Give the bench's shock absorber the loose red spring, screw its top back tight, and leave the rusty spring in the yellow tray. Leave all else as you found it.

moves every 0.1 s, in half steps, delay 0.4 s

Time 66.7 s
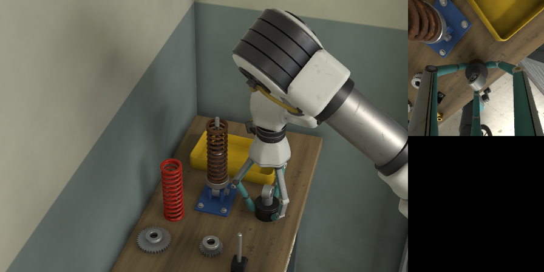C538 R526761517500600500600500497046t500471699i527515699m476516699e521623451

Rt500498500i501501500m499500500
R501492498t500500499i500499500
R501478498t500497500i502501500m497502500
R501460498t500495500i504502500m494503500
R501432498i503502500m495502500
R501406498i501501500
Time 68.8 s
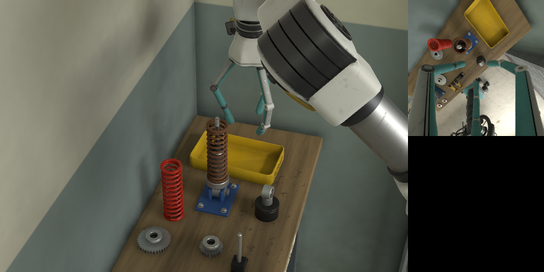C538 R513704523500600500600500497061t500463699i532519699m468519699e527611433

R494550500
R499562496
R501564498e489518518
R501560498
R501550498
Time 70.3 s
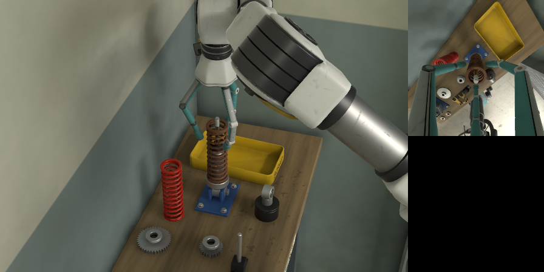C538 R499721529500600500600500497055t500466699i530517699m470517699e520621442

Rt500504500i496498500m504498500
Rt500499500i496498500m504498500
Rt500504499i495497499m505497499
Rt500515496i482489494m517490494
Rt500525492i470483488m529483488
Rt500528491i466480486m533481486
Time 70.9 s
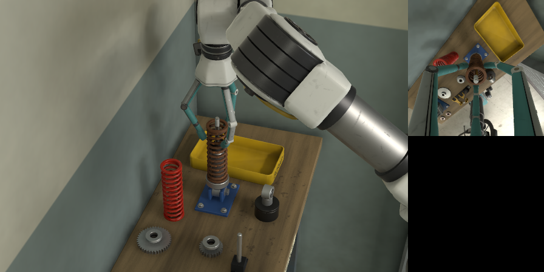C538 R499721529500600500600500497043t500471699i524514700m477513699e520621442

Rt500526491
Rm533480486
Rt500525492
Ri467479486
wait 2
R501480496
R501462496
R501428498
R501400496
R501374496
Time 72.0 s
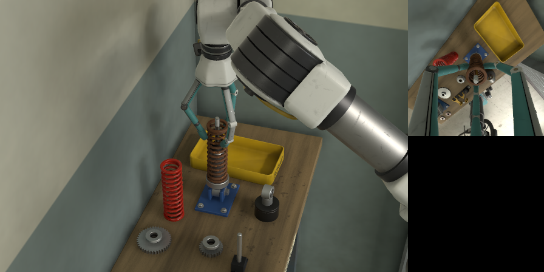C538 R499721529500600500600500497039t500474698i522514699m478513699e520621442

R501362496
R501356498i465482486m534481486
R502360499
R508372512
R513390529
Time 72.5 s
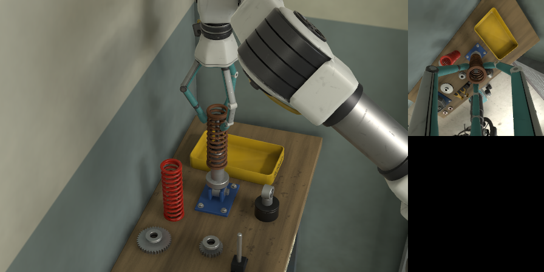C538 R499707529500600500600500497039t500475698i523513699m478513699e523617440

R524422559
R533454588e535504607
R542486611
R544510618
R541540607
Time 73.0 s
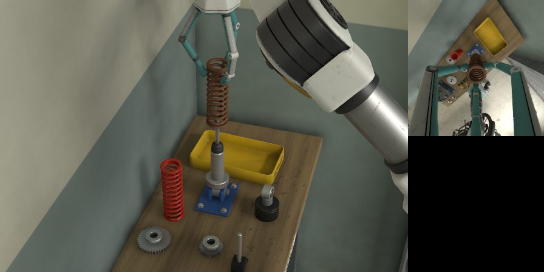C538 R499682530500600500600500497039t500475698i523513699m478513699e529611442

R532570584
R521598554t500524493i465482485m535482485
R513616528
R506626506
R501628498
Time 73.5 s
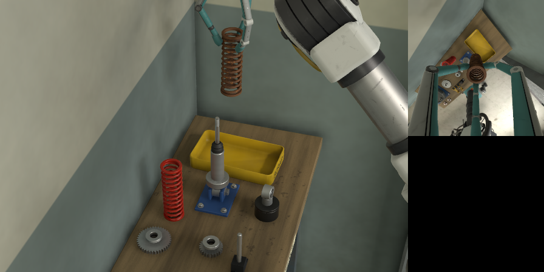C538 R507678553500600500600500496039t500475698i523513699m478513699e536614464

R501624496
R503616497i464483485
R503592497e487534525
R503566495
R501534496
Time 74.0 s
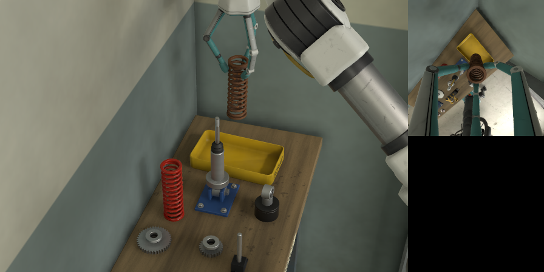C538 R510702561500600500600500497039t500475698i523513699m478513699e532621470

hold
hold
hold
hold
hold
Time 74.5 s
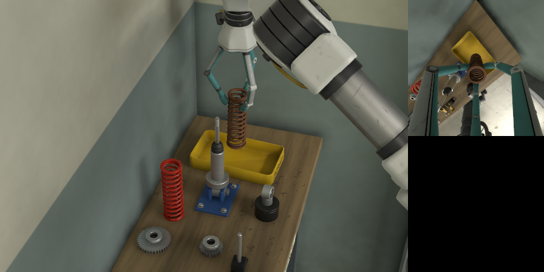C538 R510721561500600500600500497039t500475698i523514699m478513699e528626471

R501508496
R501524496
R501544496
R501552496t500523493i463483485m535482485
R503546495
R503534495
R501522496
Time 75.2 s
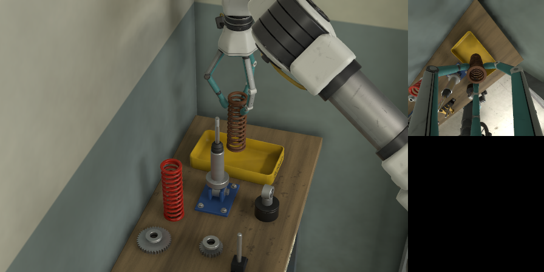C538 R510724560500600500600500497039t500475698i523514699m478513699e528627472

R501514496
hold
hold
Ri463484485m536483485
R501500498
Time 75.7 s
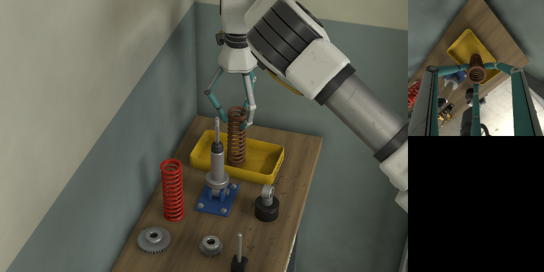C538 R510734560500600500600500497039t500475698i523514699m478513699e526631473

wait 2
Rt500511497i481491494m519491494
Rt500499500i500500501m500500501
R503496497i501501500m499500500
Rt500499500i501501500m499501500
R501494498t500499500i501501500m499501500
R501490498t500498500i502501500m498501500
R501476498t500491501i507504500m493504500
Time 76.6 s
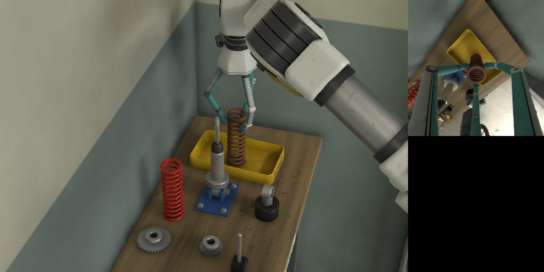C538 R510735560500600500600500497042t500473698i524514700m476514699e526631473

R501458498t500490501
R501428496501500504500t500494501i505502500
R500402494502500506500
R496382487502500508500
R486374475502500508500
R469386453502498508500
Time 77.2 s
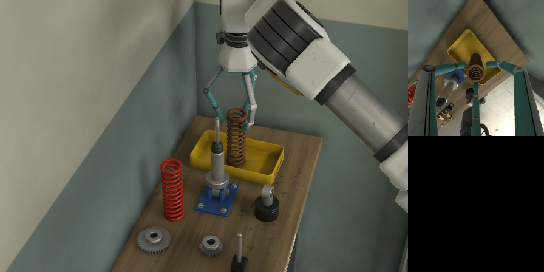C538 R510733560500600500600500497055t500466699i529518699m471517699e527630473

R449404430502498508500
R435434409502498508500
R425460397503498510500
R421482390503496510500e483482415
R418494389503496510500
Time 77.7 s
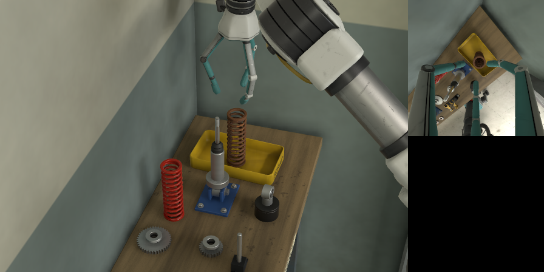C538 R507710557495600502600505497061t500463699i532519699m468518699e530620466

R418502389502496506500
R419510393501496504500
R426536401
R436562415501498502500
R457588440
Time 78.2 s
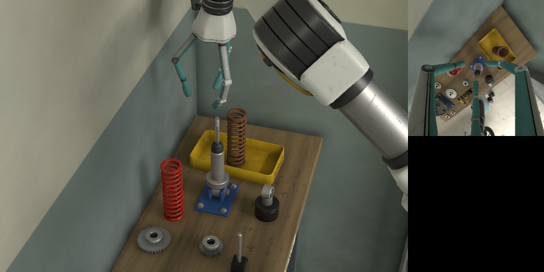C538 R493702540489599504599511499061t500463699i532519699m468518699e527614446

R474600462
R490588482
R498566492
R501538496
hold
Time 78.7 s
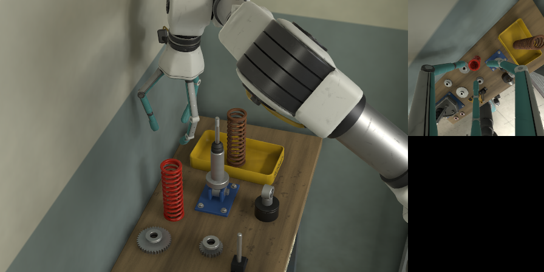C538 R477711518487599505599513501061t500463699i532519699m468518699e521618431

hold
hold
hold
R501512498500498500500
R501528496e495508518
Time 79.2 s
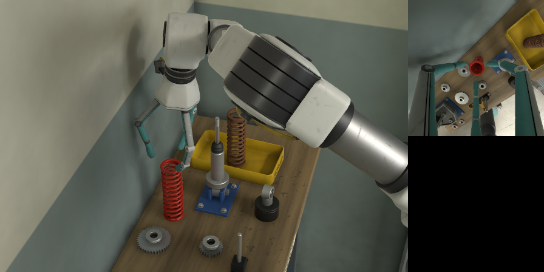C538 R475724517487599504599513501061t500463699i532519699m468518699e518622431

R501548496
R499556496
R499556498
R499548496
R501530498
hold
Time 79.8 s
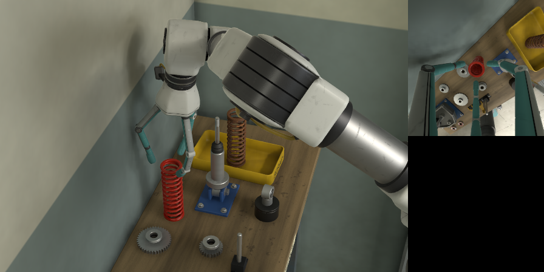C538 R475728516487599504599513502061t500463699i532519699m468518699e517622433

hold
Rt500503500i498499500m502499500
Rt500505500i496497500m504498500
Rt500505500
R501498498t500505500i496498500m504498500
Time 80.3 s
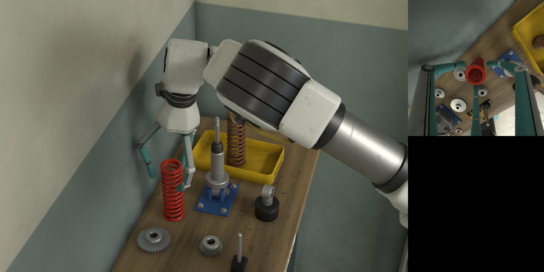C538 R475738516487599504599513502061t500463699i532519699m468518699e515626435

Rt500505500i496498500m504497500
Rt500505500i496498500m504497500
Rt500505500i496498500m504498500
Rt500501500i496498500m504498500
Rt500504499i495497499m506497499
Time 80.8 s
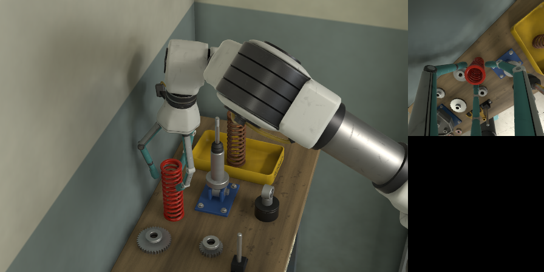C538 R475738516487599504599513502052t500468699i528516699m472516699e515626435

Rt500515496i482489494m518489494
Rt500525492i470482488m530482488
Rt500528490i465480485m534480485
hold
Rm533479486
Rt500525492
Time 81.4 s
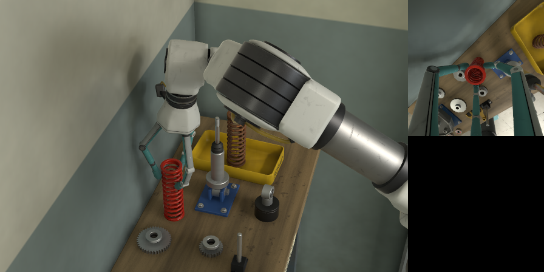C538 R475738516487599504599513502040t500474699i523513699m477514699e515626435

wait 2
R501482498
R501462498
R499430498
R501402496
R501378496
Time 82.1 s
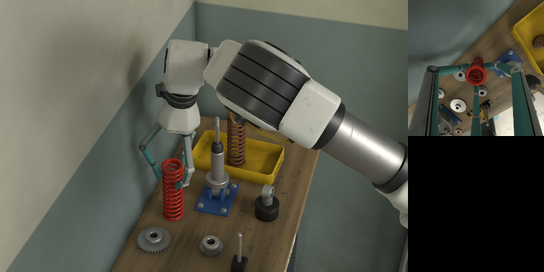C538 R475738516487599504599513502039t500476698i523514699m477514699e515626435

R501366496
R501360498
R502360499
R508360500
R516362504
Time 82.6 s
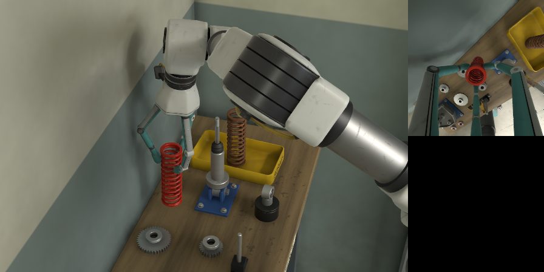C538 R475724516487599504599513502039t500476698i523514699m477514699e518621431

R531368512
R548378521e541462531
R571398535
R591422543
R596452548
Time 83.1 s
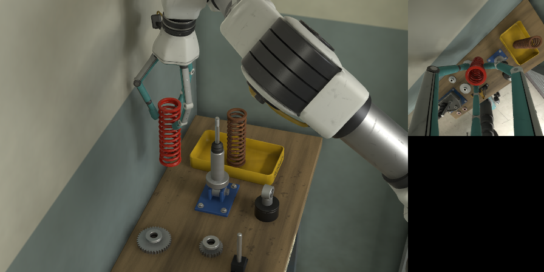C538 R476696517487599504599513502039t500476698i523514699m477514699e524614429

R589478544
R564504531i466479485m534479485
R539520517
R518518505
hold
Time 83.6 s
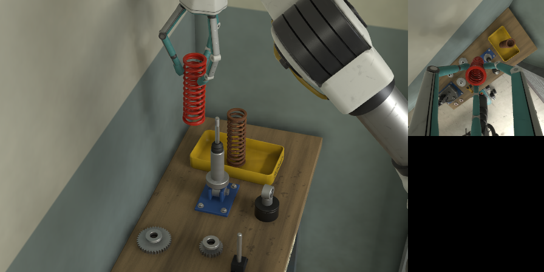C538 R490676524487599504599513502039t500476698i523514699m477514699e533606434

hold
R501496496
hold
hold
hold
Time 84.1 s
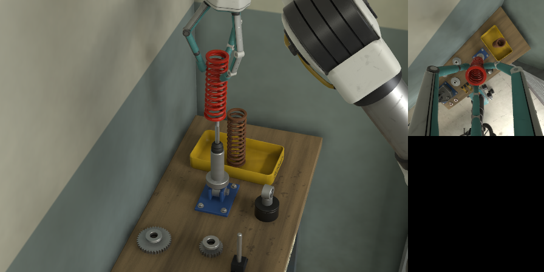C538 R499679529487599504599513502039t500476698i523514699m477514699e536604437

R501510496499500498500
R501526496499500496500
R499546496
R499556498499500496500
R501554496
R501548498
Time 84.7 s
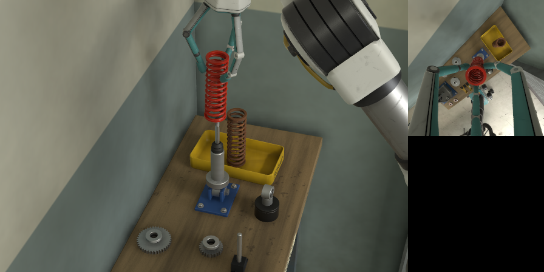C538 R499680529487599504599513502039t500476698i523514699m477514699e535604437

R501544496
R501542496
R503554495
R501566498e487514519
R501580498
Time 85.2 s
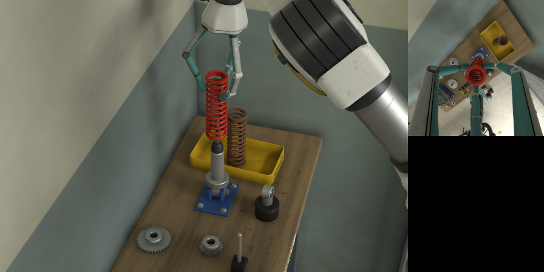C538 R498692529489599503599510502039t500476698i523514699m477514699e532607438

R501584498
R503582495
R501574496
R501554496t500524493
R501538496
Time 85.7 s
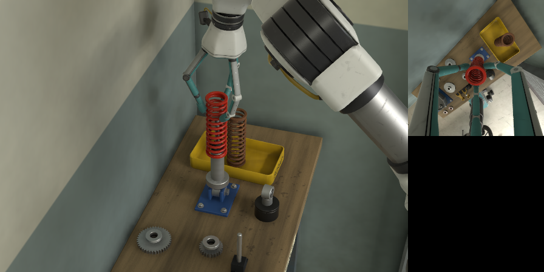C538 R498706529489599503599511502039t500476698i523514699m477514699e530610439

R501524498
R501516498
R501508498
R501502496
hold
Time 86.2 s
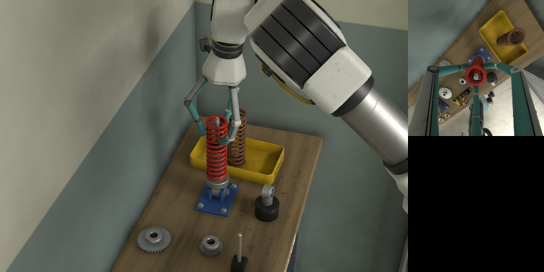C538 R498719529489599503599510502039t500476698i523514699m477514699e527613442

hold
hold
R501500498
R501504498
hold
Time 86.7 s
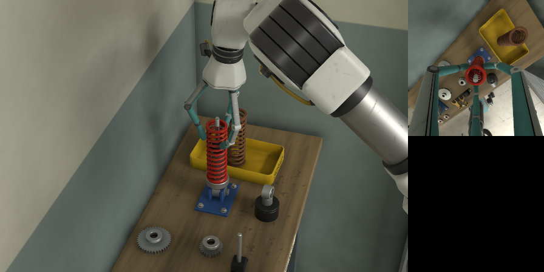C538 R498721529489599503599511502039t500475699i523514699m477513699e526614442

hold
Rt500519495i474485490m526484490
R501500498t500506499i491495498m509495498
R501498498t500499500i501500500m499500500
Rt500499500i501501500m499501500
R501496498t500499500i501501500m499501500
R501490498t500498500i501501500m499501500
R501478498t500494500i505502500m495502500
R501462496t500488500i510505500m491505500
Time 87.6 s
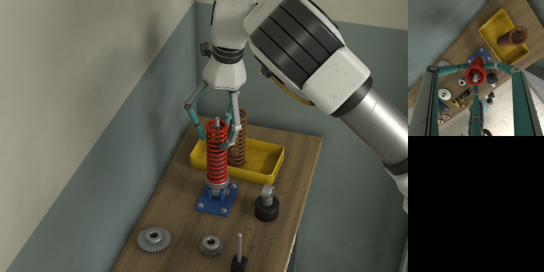C538 R498721529489599503599511502042t500473699i524514699m476514699e526614442

R501436496499500498500t500489500m491505500
R503416495499502496500
R518412490498502494500
R537424483498502492500
R566448469498504492500
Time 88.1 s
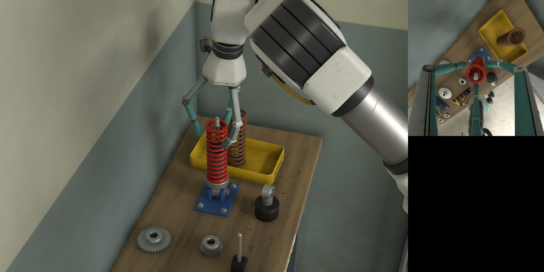C538 R498718529489599503599511502061t500463699i532518699m468518699e526613442

R590474458498504492500
R604504451498506492500
R605528453497506490500e518482478
R588560461e506494494
R566588469498504492500e495506512
